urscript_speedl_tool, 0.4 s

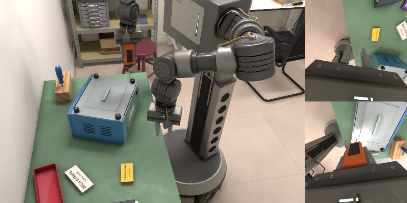R -90 698 1085, 0 100 0, -98 0 -22, 42. L 55 766 687, 0 100 0, -98 0 20, 30. Base. Camera 1040, 1 67 74, 100 -2 0

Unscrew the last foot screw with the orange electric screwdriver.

speedl(in_tool([-0.083, -0.037, 0.016, 0.00, 0.01, -0.03]), a=5) # right
rq_move(181) # right
speedl(in_tool([0.000, 0.000, 0.000, 0.00, 0.00, 0.00]), a=5) # left
rq_move(186) # left
set_base([0.000, 0.000, 0.000])
